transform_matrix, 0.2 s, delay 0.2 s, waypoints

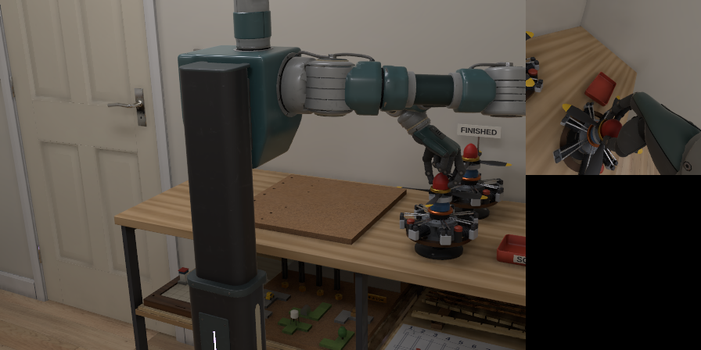R 414 -293 180, 2 2 -100, 0 -100 -2, 29, tips 13 23 124, 24 64 125, 6 69 125, -10 43 56, -22 42 51. Base. Camera -1102 -712 695, 82 49 -30, 50 -86 -5
matrix: 1.000 -0.004 0.021 0.414 -0.004 -1.000 0.017 -0.293 0.021 -0.017 -1.000 0.180; gripper: 0.029; thumb: 0.013 0.023 0.124; index: 0.024 0.064 0.125; middle: 0.006 0.069 0.125; ring: -0.010 0.043 0.056; little: -0.022 0.042 0.051
base: 0.000 0.000 0.000

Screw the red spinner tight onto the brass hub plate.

matrix: 0.984 0.177 -0.005 0.410 0.177 -0.984 0.019 -0.294 -0.002 -0.020 -1.000 0.182; gripper: 0.032; thumb: 0.013 0.021 0.124; index: 0.024 0.066 0.125; middle: 0.006 0.070 0.125
